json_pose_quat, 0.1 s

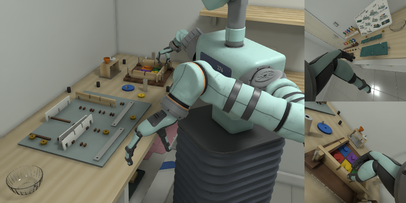R -100 -765 93, 4 -4 -100, 75 -66 6, 19, tips 13 24 105, 18 55 105, 3 55 105. L 483 315 362, 0 0 -100, -100 0 0, 81, tips 13 10 103, 18 -89 104, 3 -90 105. Base. Camera 738 865 828, -38 -79 -48, -91 42 2
{"right": {"position": [-0.100, -0.765, 0.093], "rotation": [0.028, 0.911, 0.411, 0.009], "gripper": 0.019, "thumb": [0.013, 0.024, 0.105], "index": [0.018, 0.055, 0.105], "middle": [0.003, 0.055, 0.105]}, "left": {"position": [0.483, 0.315, 0.362], "rotation": [0.000, 0.708, -0.707, 0.000], "gripper": 0.081, "thumb": [0.013, 0.010, 0.103], "index": [0.018, -0.089, 0.104], "middle": [0.003, -0.090, 0.105]}, "base": [0.000, 0.000, 0.000]}

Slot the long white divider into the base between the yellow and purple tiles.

{"right": {"position": [-0.100, -0.765, 0.098], "rotation": [0.028, 0.911, 0.412, 0.010], "thumb": [0.013, 0.023, 0.105]}}
